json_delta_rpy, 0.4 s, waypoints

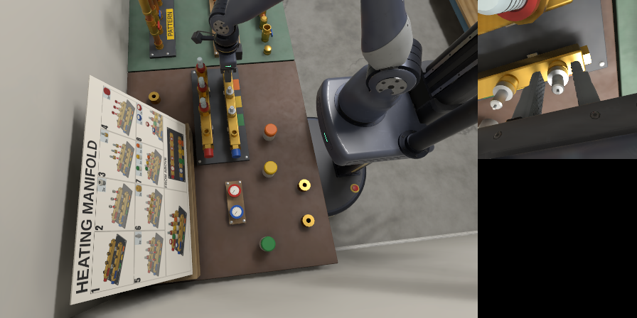R 460 -166 80, -1 0 -100, -1 -100 0, 35. Base. Camera 507 369 801, -6 -31 -95, -99 12 3

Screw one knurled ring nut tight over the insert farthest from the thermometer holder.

{"arm": {"position": {"x": 0.5, "y": 0.0, "z": 29.3}}, "base": {"forward": -0.2, "left": 0.0, "turn_left": 0.0}}
